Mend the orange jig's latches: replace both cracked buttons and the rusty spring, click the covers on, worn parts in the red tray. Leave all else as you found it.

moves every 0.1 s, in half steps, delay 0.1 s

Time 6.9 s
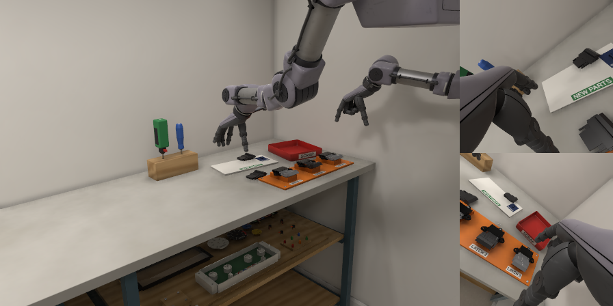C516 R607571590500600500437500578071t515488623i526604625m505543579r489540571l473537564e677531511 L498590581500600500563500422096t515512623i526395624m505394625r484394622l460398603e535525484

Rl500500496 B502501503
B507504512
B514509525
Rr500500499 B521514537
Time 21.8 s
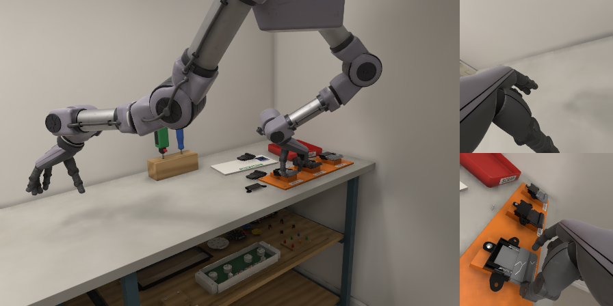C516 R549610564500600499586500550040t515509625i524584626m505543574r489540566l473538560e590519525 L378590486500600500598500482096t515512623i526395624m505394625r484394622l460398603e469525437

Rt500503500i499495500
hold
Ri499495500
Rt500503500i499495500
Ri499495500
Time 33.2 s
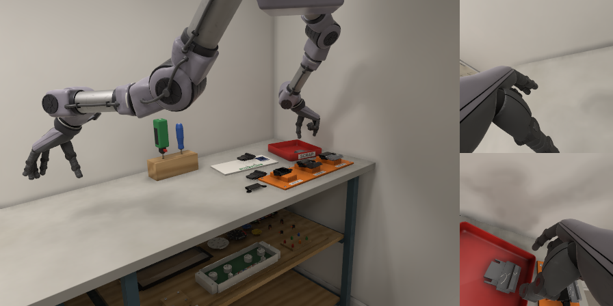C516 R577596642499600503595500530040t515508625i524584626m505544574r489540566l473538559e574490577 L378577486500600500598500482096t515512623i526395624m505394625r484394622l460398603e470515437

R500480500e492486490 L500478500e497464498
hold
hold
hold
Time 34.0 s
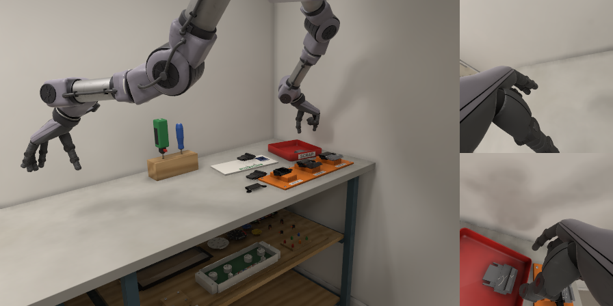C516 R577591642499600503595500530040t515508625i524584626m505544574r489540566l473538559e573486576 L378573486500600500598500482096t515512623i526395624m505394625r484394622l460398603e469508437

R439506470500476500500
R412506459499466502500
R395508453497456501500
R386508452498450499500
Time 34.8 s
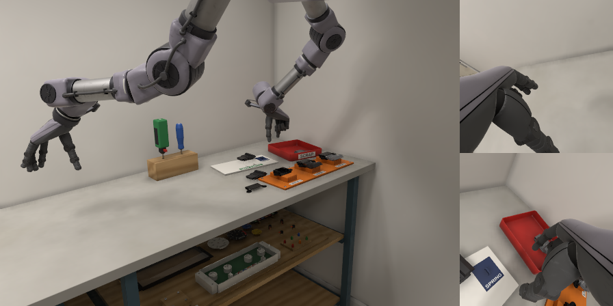C516 R536594624499600501559500580040t515509625i524584626m505544574r489540566l473538559e575494567 L378573486500600500598500482096t515512623i526395624m505394625r484394622l460398603e469508437

R390508453499434502500
R396510451499432502500
R402510453500428500500
R414508456500428500500
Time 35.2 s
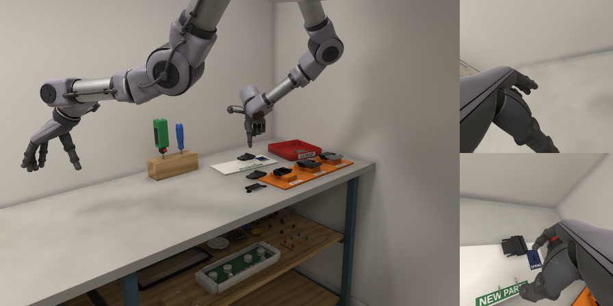C516 R512596613500600500513500599040t515509625i524584626m505544574r489540566l473538559e572504557 L378573486500600500598500482096t515512623i526395624m505394625r484394622l460398603e469508437

R429508459499426502500
R442508460499426502500
R458510461499426502500
R472510465499426502500
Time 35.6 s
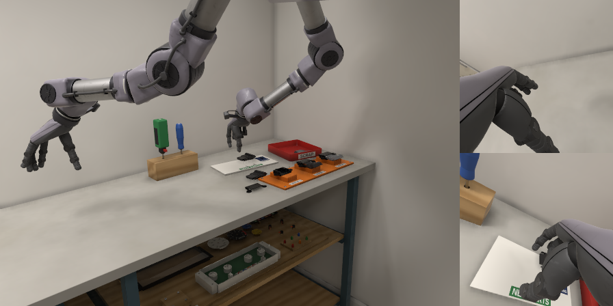C516 R497597604501600500459500591040t515509625i524584626m505544574r489540566l473538559e571507552 L378573486500600500598500482096t515512623i526395624m505394625r484394622l460398603e469508437

R487508468499426502500
R502508471499428502500
R513508473497432501500
R521508478494440501500
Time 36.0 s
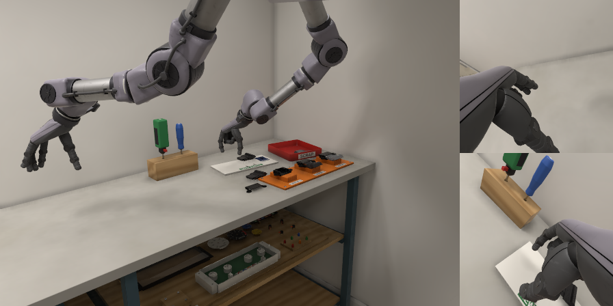C516 R494599597500600501417500556040t515509625i524584626m505544574r489540566l473538559e574505553 L378573486500600500598500482096t515512623i526395624m505394625r484394622l460398603e469508437

R523506484496446502500
R525506483497450501500
R531506482498452499500
R533506483497452498500
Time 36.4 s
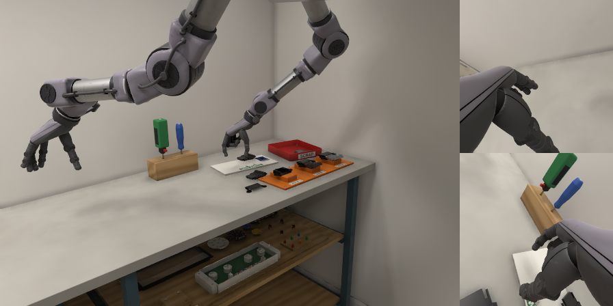C516 R499601593499600498402500520040t515509625i524584626m505544574r489540566l473538559e576499560 L378573486500600500598500482096t515512623i526395624m505394625r484394622l460398603e469508437

R535506480497450498500
R536504478496448500500
R541506477494446498500
R545514472495438497500
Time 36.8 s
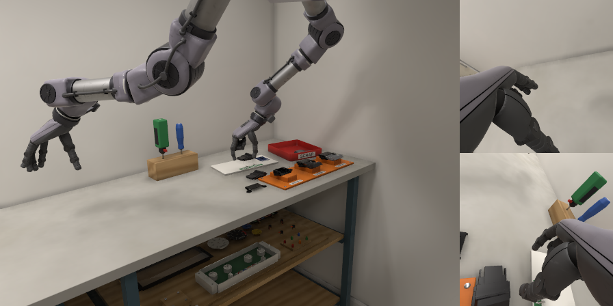C516 R507602588501600497401500483040t515509625i524584626m505544574r489540566l473538559e575491570 L378573486500600500598500482096t515512623i526395624m505394625r484394622l460398603e469508437

R547522464495434497500
R537534469497448498500
R521542483497470498500
R510532492
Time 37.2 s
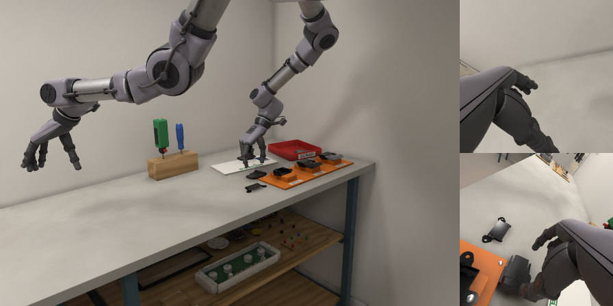C516 R515608582503600496416500446040t515509625i524584626m505544574r489540566l473538559e571493571 L378573486500600500598500482096t515512623i526395624m505394625r484394622l460398603e469508437

hold
hold
R499500502
Rt500497500i500503500
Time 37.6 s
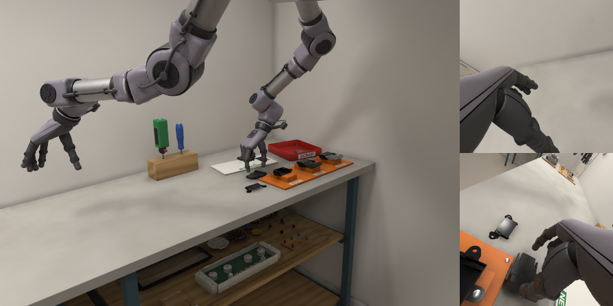C516 R516610582504600495417501444040t515509625i524584626m505544574r489540566l473538559e568497569 L378573486500600500598500482096t515512623i526395624m505394625r484394622l460398603e469508437

R500500500t500494500i501506500
Rt500491500i501509500
hold
hold
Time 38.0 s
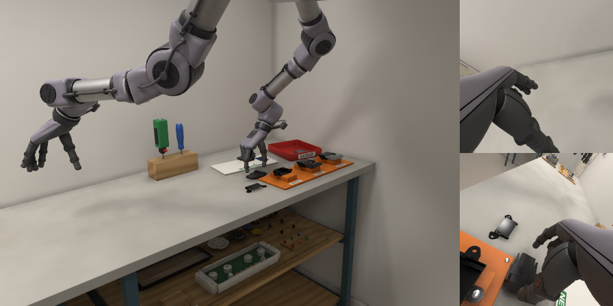C516 R516611582504600495417501444051t515502625i525591626m505544574r489540566l473538559e568498568 L378573486500600500598500482096t515512623i526395624m505394625r484394622l460398603e469508437

hold
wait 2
R497514501
R496526502502500501500
R496532500
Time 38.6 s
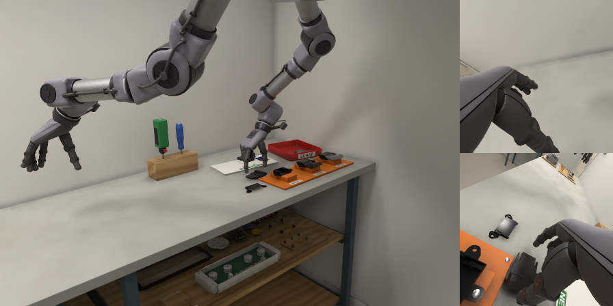C516 R515612582504600495417501444054t515499625i525593626m505544574r489540566l473538559e567499568 L378573487500600500598500482096t515512623i526395624m505394625r484394622l460398603e469508437

R500528500
R500520500
R500512500
R500506500
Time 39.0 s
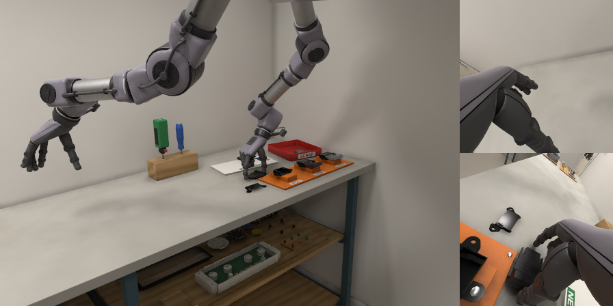C516 R515617582504600496417501444054t515499625i525593626m505544574r489540566l473538559e562504565 L378573486500600500598500482096t515512623i526395624m505394625r484394622l460398603e469508437

hold
hold
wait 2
R502500501
hold
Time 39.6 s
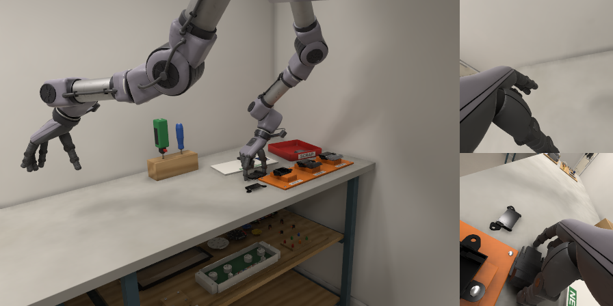C516 R515618582504600496417501444054t515499625i525593626m505544574r489540566l473538559e562504565 L378573486500600500598500482096t515512623i526395624m505394625r484394622l460398603e469508437

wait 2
Rt500503500i500498500
Rt500504500i500496500
Rt500504500
Rt500504500i500496500
Rt500504500i500496500
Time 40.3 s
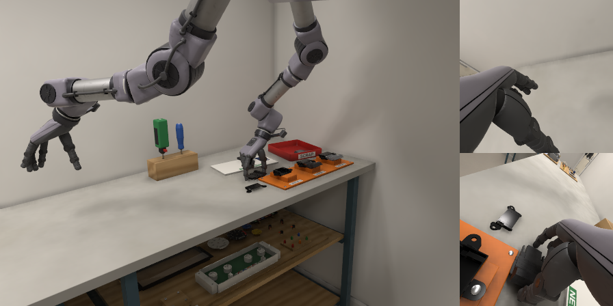C516 R515618582504600496417501444049t515503625i524591626m505544574r489540566l473538559e562504565 L378573486500600500598500482096t515512623i526395624m505394625r484394622l460398603e469508437

Rt500504500i500496500
Rt500504500i500496500
Rt500501500i500498500
Rt500507500i499493500m500500498r500500499l500500499
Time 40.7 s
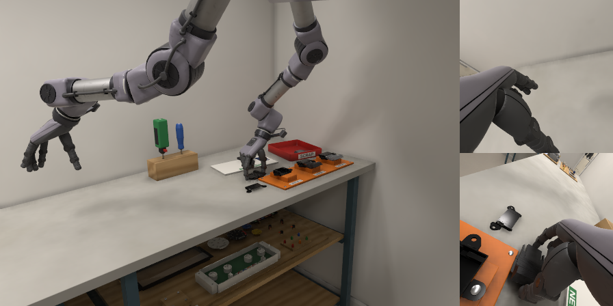C516 R515618582504600496417501444045t515506625i524588626m505544574r489540566l473538559e562504565 L378573486500600500598500482096t515512623i526395624m505394625r484394622l460398603e469508437

Rt501512500i499487500m500500497r500500497l500500497
R500496500t501514500i499486500
R500490500t501514499i499485499m500500497r500500497
R502482501m500500497r500500497l500500498
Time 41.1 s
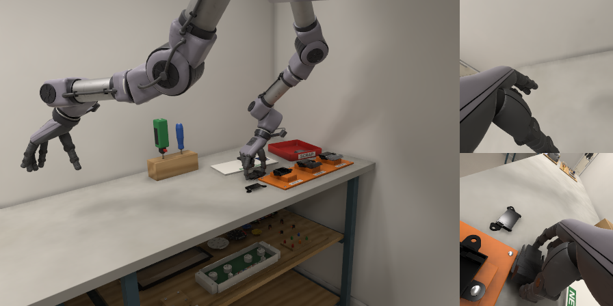C516 R515618582504600496417501444043t515507625i524587626m505544571r489540563l473538556e562504565 L378573486500600500598500482096t515512623i526395624m505394625r484394622l460398603e469508437

R502472501m500500497l500500498
R500474500m500500497r500500497l500500498
Rm500500497r500501497l500501498
R500498500
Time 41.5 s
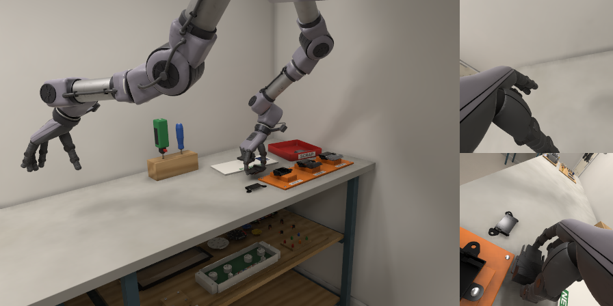C516 R515613582504600496417501444042t514507624i524586626m505544567r489540560l473538554e566500567 L378573486500600500598500482096t515512623i526395624m505394625r484394622l460398603e469508437

Rt503514500m500500497r500501497l500501498
hold
R498488499
R498466499m500501498r500501499l500501499
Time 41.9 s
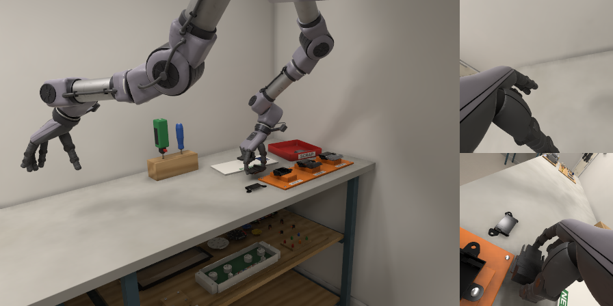C516 R515613582504600496417501444043t515507624i524586626m505544564r488541557l473539552e567499567 L378573486500600500598500482096t515512623i526395624m505394625r484394622l460398603e469508437

R491456499500514500500
R478464498500540500500
R471476493502558501500
R471486493502560501500
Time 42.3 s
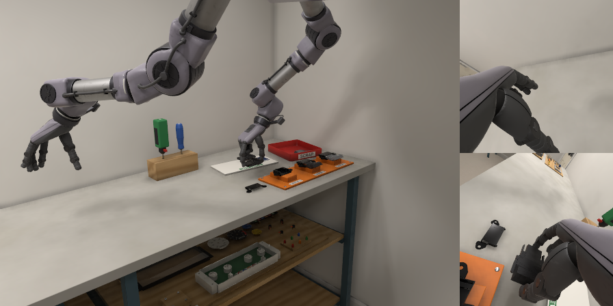C516 R512605582503600496408501461043t515507624i524586626m505545563r488542556l472540551e573492571 L378573487500600500598500482096t515512623i526395624m505394625r484394622l460398603e469508437

R471490493502556501500
R474494493503552502500
R478496493503550502500
R481498492502548501500
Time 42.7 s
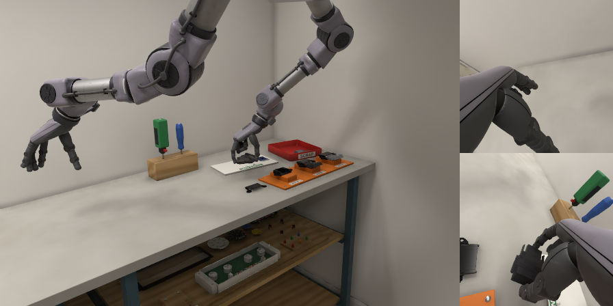C516 R506602580501600496400501501043t515507624i524586626m505545563r488542556l472540551e580494562 L378573486500600500598500482096t515512623i526395624m505394625r484394622l460398603e469508437

R482500495503550499500
R485504493504550500500
R488506492504550500500
R491508492504554500500
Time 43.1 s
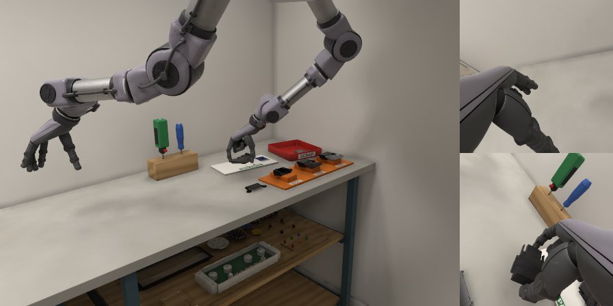C516 R503602579500600497407501537043t515507624i524586626m505545563r488542556l472540551e582501548 L378573486500600500598500482096t515512623i526395624m505394625r484394622l460398603e469508437

R493508493503558499500
R498510492502564501500
R504512493503566499500
R512514493503570499500
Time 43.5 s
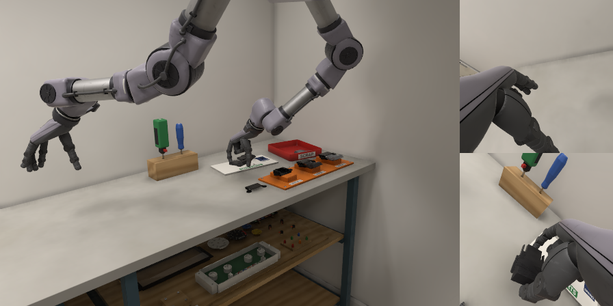C516 R502604577499600499432500573043t515507624i524586626m505545563r488542556l472540551e581507538 L378573486500600500598500482096t515512623i526395624m505394625r484394622l460398603e469508437

R513518494503570499500
R518524495501566498500
R519532496501562498500
R513542499501538498500
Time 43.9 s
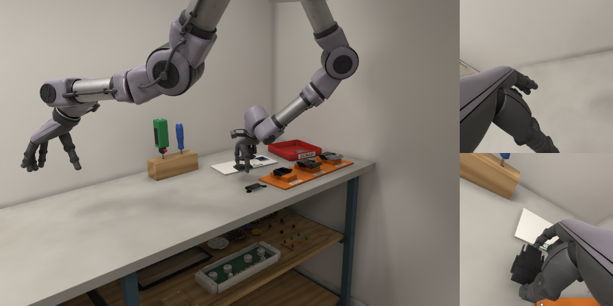C516 R505609576499600500476500597043t515507624i524586626m505545563r488542556l472540551e575513528 L378573486500600500598500482096t515512623i526395624m505394625r484394622l460398603e469508437

R506548499
R500540500
R500524500
R500510500
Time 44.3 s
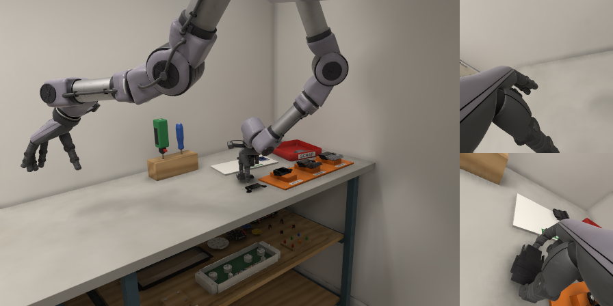C516 R506617576500600501487499599043t515507624i524586626m505545563r488542556l472540551e567517525 L378573486500600500598500482096t515512623i526395624m505394625r484394622l460398603e469508437

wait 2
Rt501511500i499489500r500501500
Rt501504500i500496500
Rt500499500i500501500r500499500
Rr500499500
Rt500499500
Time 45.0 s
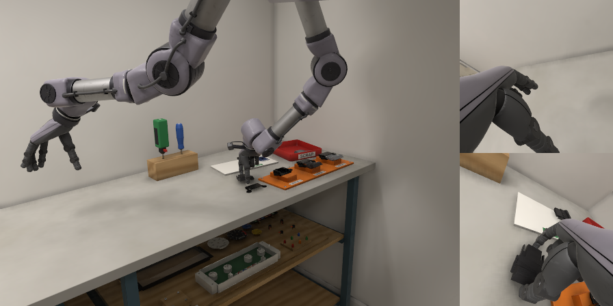C516 R507618576500600500487500599044t515507624i524587626m505545563r488543556l472540551e567518525 L378573486500600500598500482096t515512623i526395624m505394625r484394622l460398603e469508437

Rt500499500i500501500
Rt500497500i500502500
Rt500493500i500506500m500499503r500499502l500499502
Rt500492500m500499506r500499505l500499504
Ri500503500r500499505l501498505
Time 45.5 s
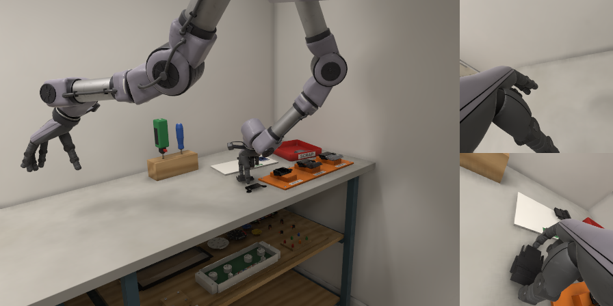C516 R507618576500600500487500599049t515503624i524590626m505545563r488542556l472540552e566518525 L378573486500600500598500482096t515512623i526395624m505394625r484394622l460398603e469508437

Rt500499500m500500506r500499506l500499505
Rm500500506r500499505l500499504
R500498500r500500504
R500494500r500500503
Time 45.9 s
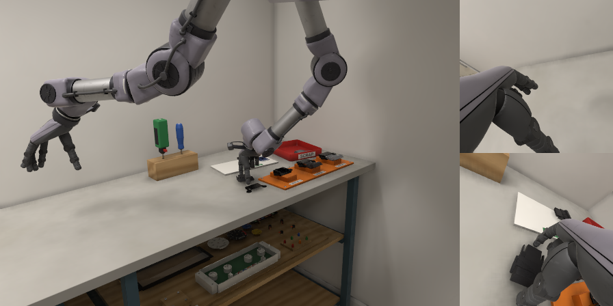C516 R507618576500600500487500599055t515498624i525594626m505544571r489540563l473538558e566518525 L378573486500600500598500482096t515512623i526395624m505394625r484394622l460398603e469508437

R500490500m500500501l500500501
R500480500
R500474500
R502480501m500500501
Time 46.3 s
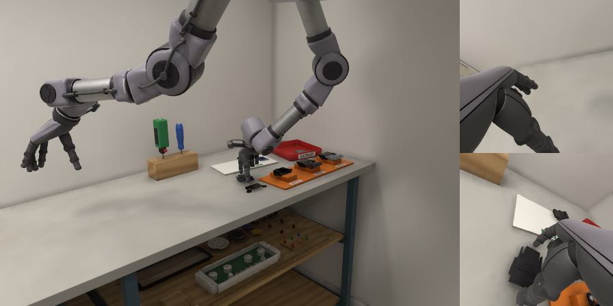C516 R506616576500600500487499599055t515499625i525594626m505544574r489540566l473538559e568517525 L378573486500600500598500482096t515512623i526395624m505394625r484394622l460398603e469508437

hold
hold
hold
R499480497t500502500i500497500
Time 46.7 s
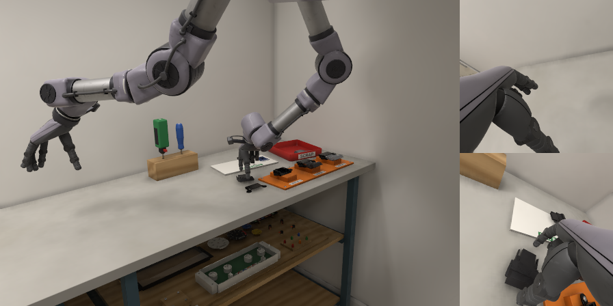C516 R507613576500600500487500599055t515499625i525594626m505544574r489540566l473538559e570516525 L378573486500600500598500482096t515512623i526395624m505394625r484394622l460398603e469508437

R500460496500506500500t500506500i499495500
R502462497500528500500t500509500
R500476496500554500500t500504500i500495500
R498484492500566500500t500504500i499495500
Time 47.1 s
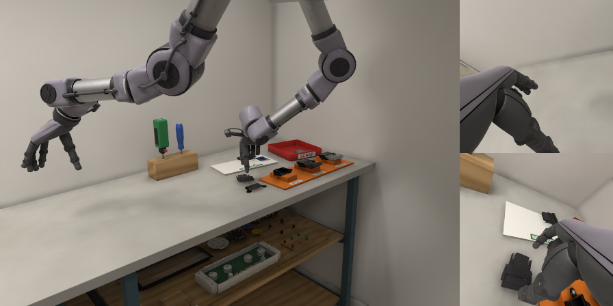C516 R507607576500600500502500600046t515505625i524589626m505544574r489540566l473538559e572515525 L378573486500600500598500482096t515512623i526395624m505394625r484394622l460398603e469508437

R499488490500568500500t501500500i500499500
R502492489498566499500t500506500i499495500m500500499r500500499l500500499
R502496489499568497500t500499500i500499500m500499500r500501500l500499500
R499498490501568498500t500499500r500501500l500499500
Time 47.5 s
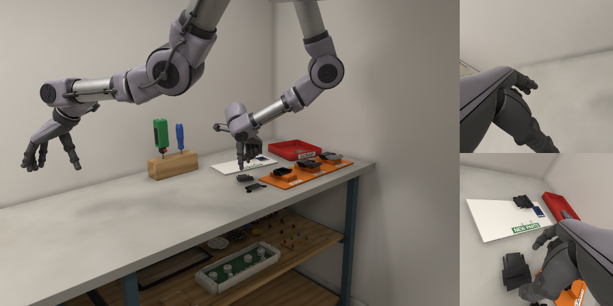C516 R507604573499600500550501587040t515509625i524584626m505544574r489540566l473538559e564519522 L378573486500600500598500482096t515512623i526395624m505394625r484394622l460398603e469508437

R500500488501568498500t500504500i500494500m500500499r500500499l500500499
R502504489500570500500t500499500i500500499m500501500r500499500l500501500
R502506489500568500500i500499500
R501510491499568497500t500499500i501503500m500500501l500500501
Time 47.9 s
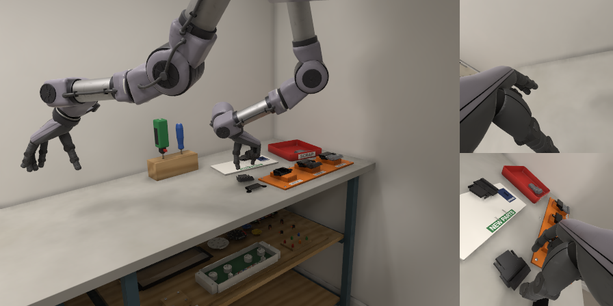C516 R508605571499600501586501551038t515509625i524581625m505544574r489540565l473538559e554522524 L378573486500600500598500482096t515512623i526395624m505394625r484394622l460398603e469508437

R500514493498564499500
R500522496500548500500i500501500
R502528497500528500500
R500522496498512499500
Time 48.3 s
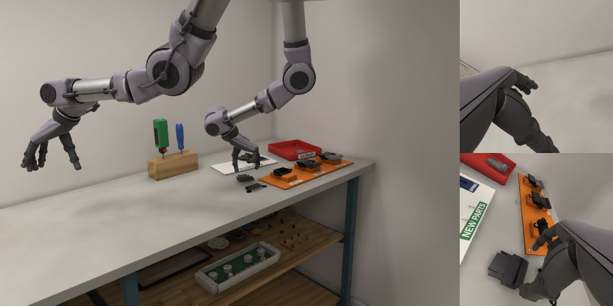C516 R508608569500600501599500513040t515509625i524584626m505544575r489540566l473538560e546523530 L378573487500600500598500482096t515512623i526395624m505394625r484394622l460398603e469508437

hold
hold
hold
R501518503
R501536506499498502500
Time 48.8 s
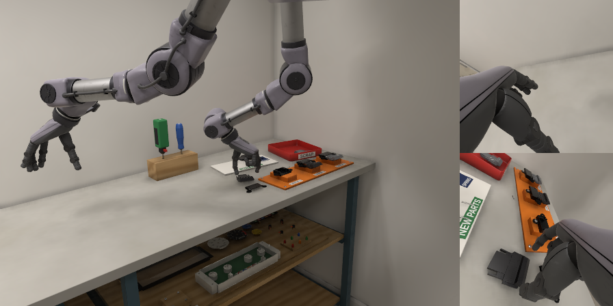C516 R508610569500600500600500510040t515509625i524584626m505544575r489540566l473538560e544524530 L378573486500600500598500482096t515512623i526395624m505394625r484394622l460398603e469508437

R500530504
R501516503
hold
hold
